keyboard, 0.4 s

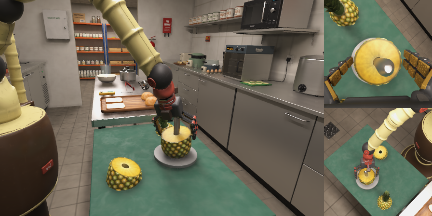R 71 356 700, 27 91 32, 92 -15 -36, 132. Camera 1299, 1 33 94, 100 -2 0

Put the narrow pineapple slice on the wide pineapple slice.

> a9 r27 s10
